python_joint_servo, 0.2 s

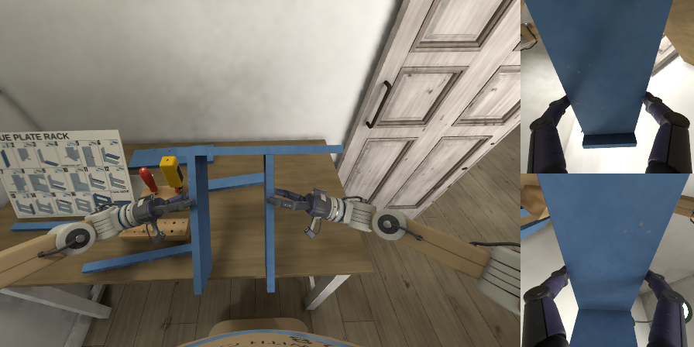R joints 32 34 -63 81 -10 46 -8, 403 -39 247, 17 97 19, -75 0 66, 103, tips 0 -60 146, 0 59 147. L joints 34 47 -69 78 2 60 2, 404 145 246, 17 -97 19, 75 0 -66, 103, tips 0 59 147, 0 -60 147. Torso joints 607. Base. Camera 96 -2 674, 66 -2 -75, -4 -100 0
right.servo_j([0.562, 0.596, -1.105, 1.410, -0.171, 0.808, -0.141])
right.gripper.move(0.103)
right.move_thumb(0.000, -0.060, 0.146)
right.move_index(0.000, 0.059, 0.147)
left.servo_j([0.598, 0.813, -1.210, 1.354, 0.033, 1.056, 0.037])
left.gripper.move(0.103)
left.move_thumb(0.000, 0.059, 0.147)
left.move_index(0.000, -0.060, 0.147)
torso.move(0.607)
base.move(0.000, 0.000, 0.000)

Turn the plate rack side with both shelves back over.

right.servo_j([0.542, 0.602, -1.073, 1.442, -0.195, 0.709, 0.128])
right.gripper.move(0.088)
right.move_thumb(0.000, -0.014, 0.141)
right.move_index(0.000, -0.007, 0.131)
left.servo_j([0.571, 0.826, -1.148, 1.389, -0.057, 0.962, 0.259])
left.gripper.move(0.088)
left.move_thumb(0.000, 0.013, 0.141)
left.move_index(0.000, 0.006, 0.132)
